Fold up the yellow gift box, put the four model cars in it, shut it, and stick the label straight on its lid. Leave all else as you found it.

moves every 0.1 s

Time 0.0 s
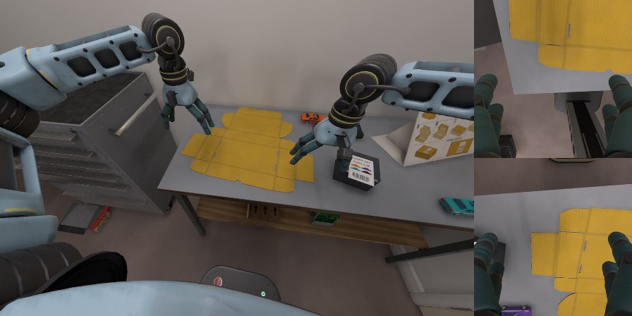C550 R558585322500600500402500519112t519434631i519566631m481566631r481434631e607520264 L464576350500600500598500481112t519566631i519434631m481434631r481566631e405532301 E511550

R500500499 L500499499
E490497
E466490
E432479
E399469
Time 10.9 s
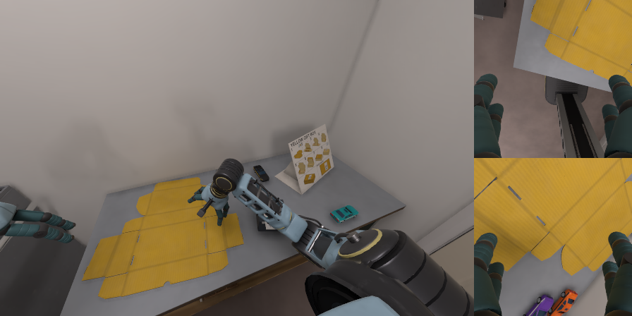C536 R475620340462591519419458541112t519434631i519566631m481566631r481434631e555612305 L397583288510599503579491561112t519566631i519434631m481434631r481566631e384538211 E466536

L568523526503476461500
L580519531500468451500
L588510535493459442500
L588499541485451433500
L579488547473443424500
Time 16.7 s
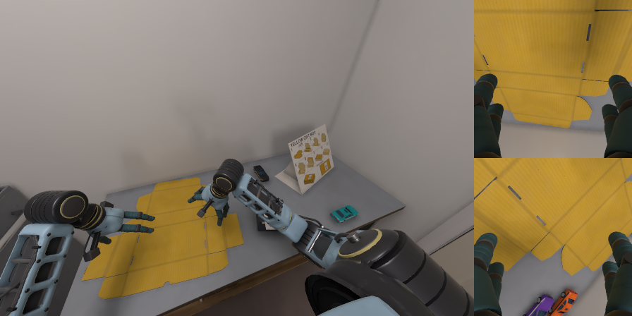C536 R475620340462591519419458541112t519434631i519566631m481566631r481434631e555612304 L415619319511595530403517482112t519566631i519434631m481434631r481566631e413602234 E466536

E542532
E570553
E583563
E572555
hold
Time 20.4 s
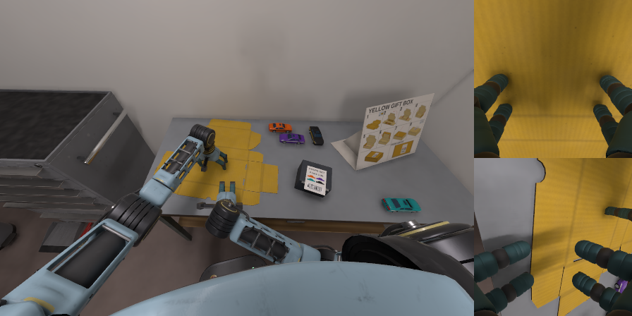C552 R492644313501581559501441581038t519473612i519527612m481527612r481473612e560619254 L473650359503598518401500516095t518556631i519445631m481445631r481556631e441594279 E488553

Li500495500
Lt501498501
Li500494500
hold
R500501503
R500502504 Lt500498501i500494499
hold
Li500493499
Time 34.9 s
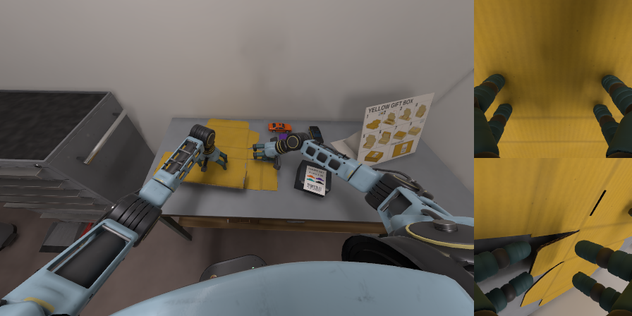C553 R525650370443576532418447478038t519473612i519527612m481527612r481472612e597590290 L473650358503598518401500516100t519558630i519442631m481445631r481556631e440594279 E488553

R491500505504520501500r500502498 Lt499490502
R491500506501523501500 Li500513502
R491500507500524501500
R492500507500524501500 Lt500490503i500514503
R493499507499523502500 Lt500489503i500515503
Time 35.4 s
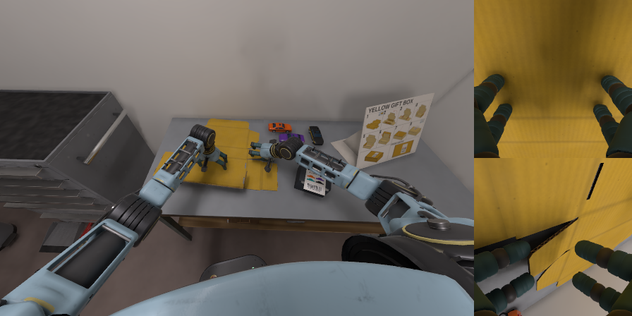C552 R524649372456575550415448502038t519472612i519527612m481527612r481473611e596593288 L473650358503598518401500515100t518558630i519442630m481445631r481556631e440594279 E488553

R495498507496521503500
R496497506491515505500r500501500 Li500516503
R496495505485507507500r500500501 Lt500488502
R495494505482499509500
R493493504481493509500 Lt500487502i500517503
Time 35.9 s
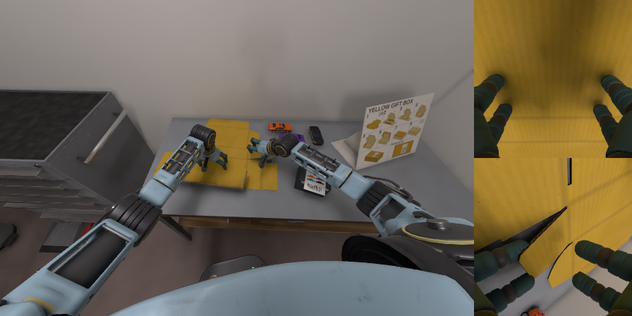C552 R524648374460578547420445524039t519472613i519527612m481527612r481474611e593595289 L473650358502598518401500516100t518558631i519442630m481445631r481556631e441594279 E488553

R490492503481488509500t500501499r500499501
R487491503483485508500 Li500518503
R484491503485482507500t500502498r500497503 Lt500486503
R481491502488481505500r500496505 Li500518503
R481490501492481503500r500497503
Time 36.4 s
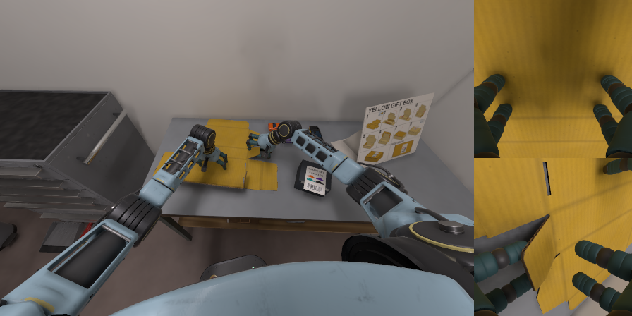C553 R519645374446581520421442522038t519473611i519527612m481527612r481473612e586592297 L473650358502598518401500516099t519557631i519442630m481445631r481556631e441594279 E488553

R482487500495483502500r500499501 Lt500486503i500519504
R478486501498488501500r500500499
R473487503r500501499 Lt500486502i500521503
R469490504 Li500521503
R467494505 Li500522503
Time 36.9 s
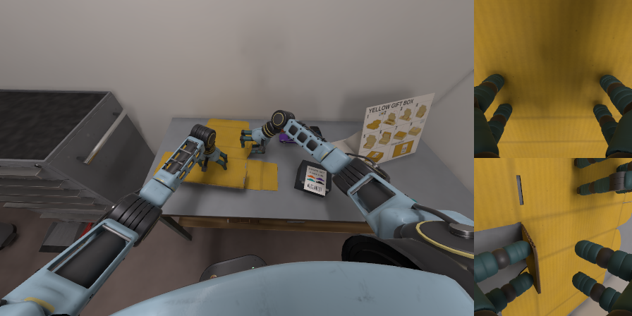C553 R511640374442581508420441512038t519473611i519527612m481527612r481472612e579590303 L473650358502598518401500516099t519557631i519441631m481445631r481556631e441594279 E488553

R466500505
R467507505t500500501 Li500523503
R469514505
R472519505t500499501 Lt500485503
R476524504 Li500524503
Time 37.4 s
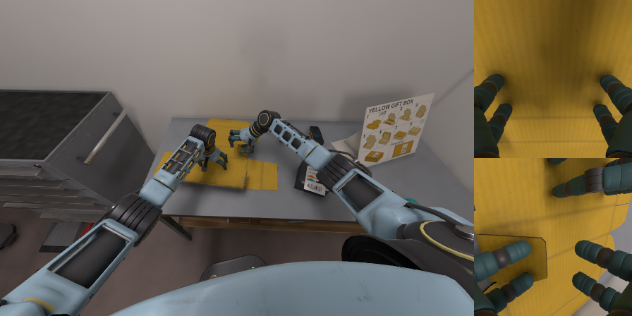C553 R498642376442581508420441512038t519473612i519527612m481527612r481472612e568590306 L473650358502598518401500516099t519557631i519442631m481445631r481556631e441594279 E488553

R481525503
R488520502 Li500525502
R495509501t500500499
R505494500 Lt500484502
R514482498500500498500e522496500 Li500525502
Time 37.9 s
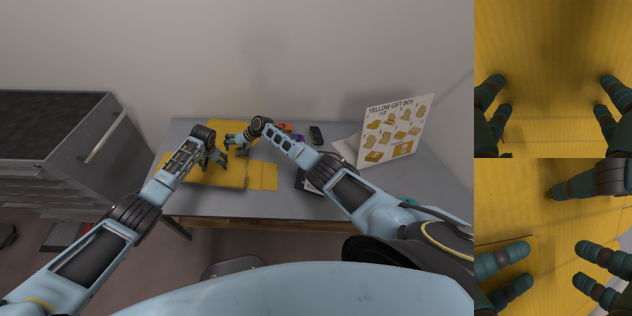C553 R494648376442581508420441512038t519473612i519527612m481527612r481473612e562590306 L473650358502598518401500516098t519557631i519442631m481445631r481556631e441594279 E488553

R523477496499500494500e528492501 Li500526503
R528478494498500488500
R531484492497500481500
R530490492496500475500 Lt500484502
R527496493495500471500 Li500527503
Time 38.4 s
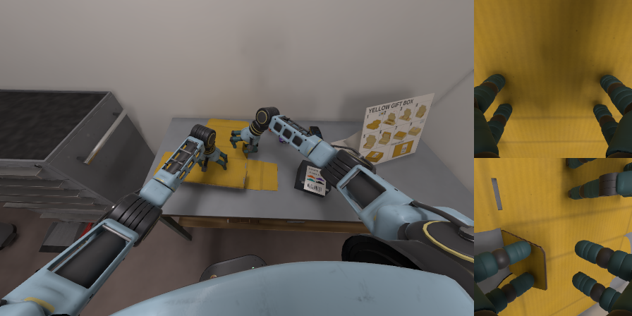C553 R505640374457590507411457513038t519473611i519527612m481527612r481473612e572586308 L473650358503598518401500516098t519557631i519442631m481445631r481556631e441594279 E488553

R522500494494500469500 Lt500483503
R518502496494500468500
R515503497495500469500 Li500528503
R510502499497500477500
hold
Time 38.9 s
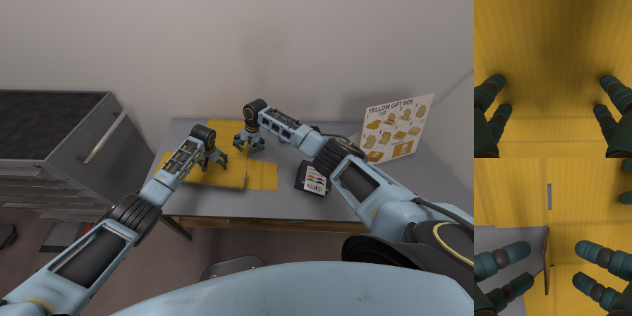C553 R513641371495600500401495514038t519473611i519527612m481527612r481473612e564580312 L473650358503598518401500516098t519557631i519443631m481445631r481556631e441594279 E488553

R502500500
Li500528503
Lt500483502
hold
Lt500482502i500529502
hold
R500500500
hold
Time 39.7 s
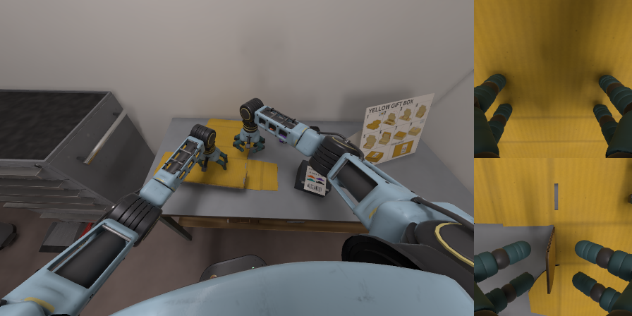C553 R514641371500600500401500514038t519473611i519527612m481527612r481473612e562580313 L473650358503598518401500516096t518556631i519443631m481445631r481556631e441594279 E488553

hold
hold
Li500529502
R498501502 Lt500484503
R496501503500499500500
hold
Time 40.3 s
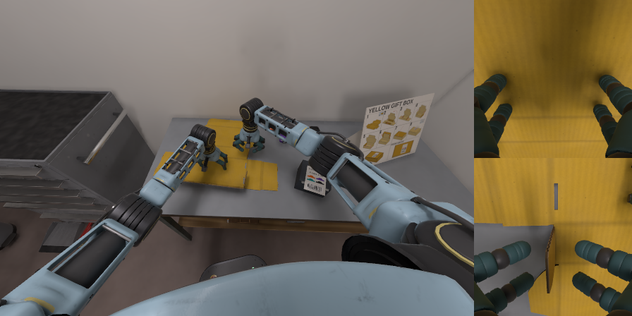C553 R514641371500600500401500514038t519473611i519527612m481527612r481473612e562580313 L473650358503598518401500516096t518556631i519444631m481445631r481556631e441594279 E488553

Li500529502
hold
Lt500484502
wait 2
Rm500495503r500505503
Lt500485502
Rm500495503r500505503
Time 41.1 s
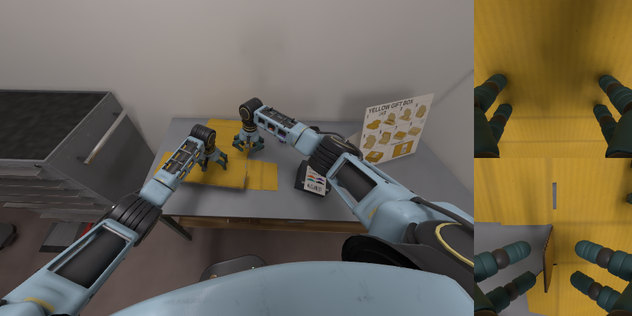C553 R514641372500600500401500514038t519473611i519527612m481524614r481476614e561579313 L473650358503598518401500516095t518556631i519444631m481445631r481556631e441594279 E488553

Rm500495503r500505503
Rm500495503r500505503
Rm500494502r500506502
Rm500493500r500507500
Rm500492499r500508499 Lt501485502
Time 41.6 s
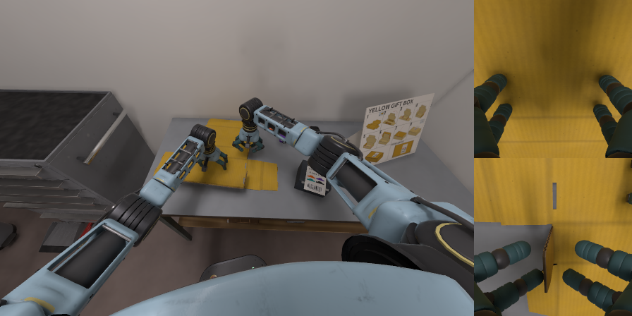C553 R514641372500600500401500514038t519473611i519527612m481517617r481483617e561579313 L473650358503598518401500516095t518556631i519444631m481445631r481556631e441594279 E488553

Rm500492498r500508498
Rm500492498r500508498
Rm500492498r500508498
Rm500492498r500508498
Rm500492497r500508497
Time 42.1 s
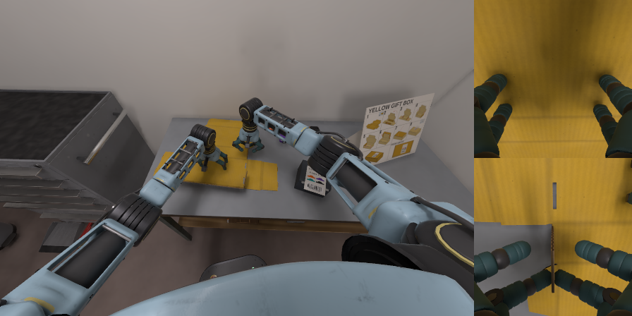C553 R514641372500600500401500514038t519473611i519527612m481507616r481493616e561579313 L473650358503598518401500516095t519556631i519444631m481445631r481556631e441594279 E488553

Rm500491496r500509496
Ri500495503 Lt500486502
Rm500492496
hold
Ri500502504
Ri500509503
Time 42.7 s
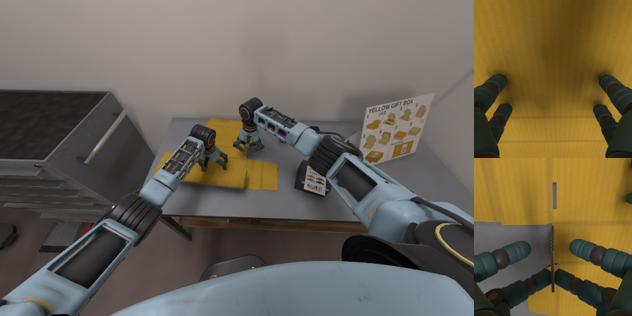C553 R514641372500600500401500514034t519473611i519523615m481507616r481493617e561579313 L473650358503598518401500516095t519556631i519444631m481445631r481556631e441594279 E488553

Ri500510503
Ri500509503
Ri500506503 Li500528502
Ri500505503
Ri500505503
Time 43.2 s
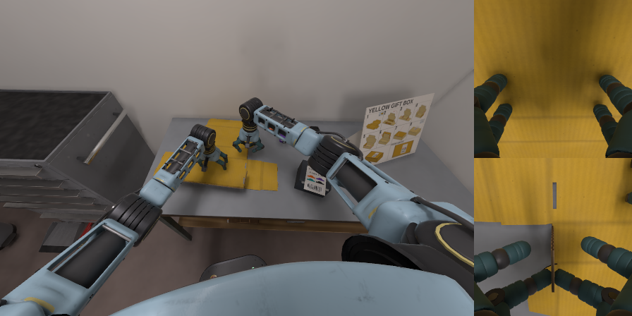C553 R514641372500600500401500514046t519473611i519535620m481507616r481493617e561579313 L473650358503598518401500516095t519556631i519444631m481445631r481556631e441594279 E488553

Ri500505502
hold
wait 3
R499501500
R499500499
R499499497
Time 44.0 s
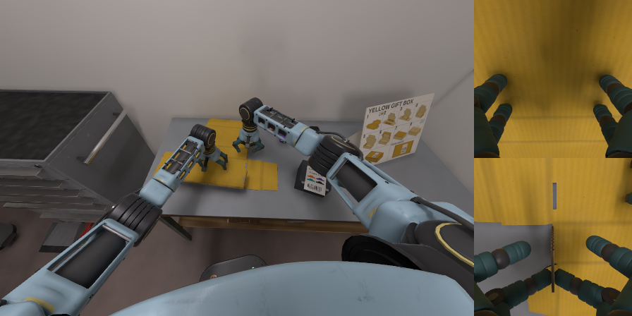C553 R514641371500600500401500514051t519473611i519540622m481507617r481493617e562579313 L473650358503598518401500516095t519556631i519444631m481445631r481556631e441594279 E488553

R498498495 Li500527502
R498497494
R498497493
R498497491
R498496490
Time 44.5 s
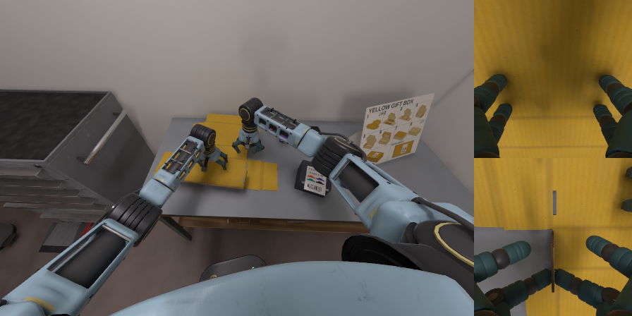C553 R513639369500600500401500514051t519473611i519540622m481507617r481493617e564580312 L473650358503598517401500516095t519556631i519444631m481445631r481556631e441594279 E488553

R498497488
R497497487
R496497485 Lt500486502
R496498484
R497499483
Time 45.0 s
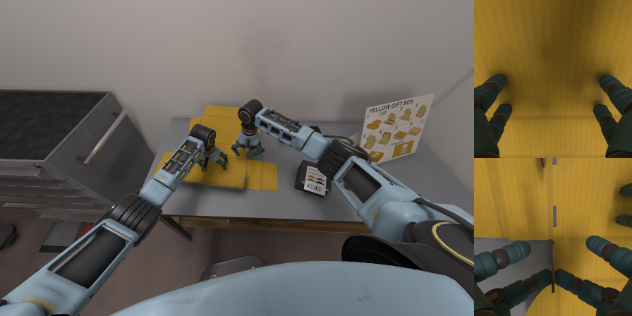C553 R513638363500600501401500514051t519473611i519540622m481507617r481493617e567581311 L473650358503598517401500516095t519556631i519444631m481445631r481556631e441594279 E488553

R497500482
R496501481
R496503480
R495505480
R495506480
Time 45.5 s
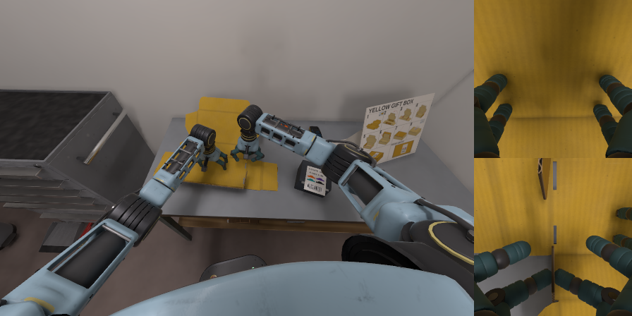C553 R511639356500600501401500514051t519473611i519540622m481507617r481493617e571583309 L473650358503598517401500516095t519556631i519444631m481445631r481556631e441594279 E488553

R496508480
R496510481
R496512482 Li500526503
R496513483e504505496
R497514485e504504497
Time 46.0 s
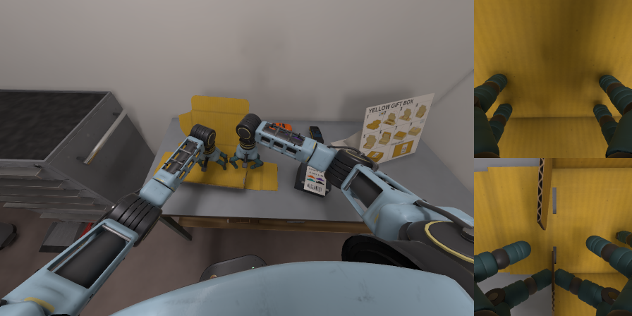C553 R510642349500600501401500514051t519473611i519540622m481507617r481493617e573586307 L473650358503598518401500516095t519556631i519444631m481445631r481556631e441594279 E488553

R497514487
R498512489 Lt500487502i500526502
R498512492
R499512495
R498513497
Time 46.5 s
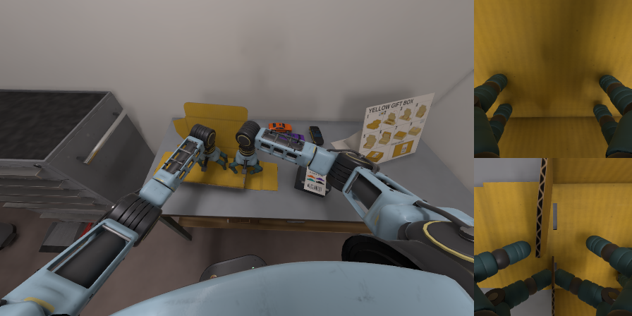C553 R510646346500600500401500514051t519473611i519540622m481507617r481493617e574587306 L473650358503598518401500516095t518556631i519444631m481445631r481556631e441594279 E488553

R499511499
R499508500
Li500525502
hold
hold
L497505499
